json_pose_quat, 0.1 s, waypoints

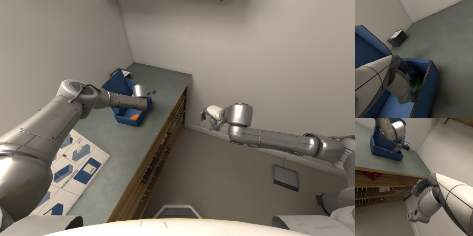R 548 -156 151, 8 4 -100, 90 43 9, 51, tips 13 17 134, 25 84 135, 7 85 135, -11 43 71. L 816 258 18, 1 0 -100, -83 -56 -1, 22, tips 14 -24 133, 17 -76 134, 7 -47 77, -11 -44 69. Base. Head 0 50. Camera 133 -1 701, 63 0 -77, 0 -100 0
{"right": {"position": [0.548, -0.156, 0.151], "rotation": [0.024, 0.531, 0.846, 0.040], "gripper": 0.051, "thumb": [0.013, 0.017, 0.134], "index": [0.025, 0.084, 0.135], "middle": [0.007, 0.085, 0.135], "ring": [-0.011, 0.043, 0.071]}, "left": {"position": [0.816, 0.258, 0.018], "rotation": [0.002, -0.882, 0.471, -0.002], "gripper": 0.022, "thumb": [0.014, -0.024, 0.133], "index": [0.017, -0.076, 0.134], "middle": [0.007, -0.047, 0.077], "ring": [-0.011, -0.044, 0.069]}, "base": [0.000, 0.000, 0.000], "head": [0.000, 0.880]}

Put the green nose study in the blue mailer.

{"right": {"position": [0.548, -0.155, 0.151]}, "left": {"position": [0.817, 0.258, 0.018], "rotation": [0.003, -0.884, 0.468, -0.003], "gripper": 0.007, "thumb": [0.015, -0.041, 0.130], "index": [0.018, -0.062, 0.132], "middle": [0.007, -0.047, 0.074], "ring": [-0.011, -0.044, 0.066]}, "base": [0.000, 0.000, -0.001], "head": [0.005, 0.877]}
